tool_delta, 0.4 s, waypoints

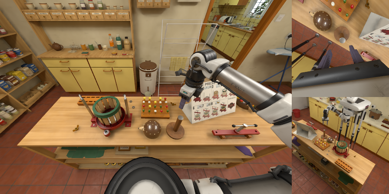R 199 368 337, 0 100 0, 70 0 72, 56. Base. Head 0 44. Camera 667, 0 69 72, 100 0 0

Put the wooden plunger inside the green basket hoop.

R492509642500500502500 B500500500
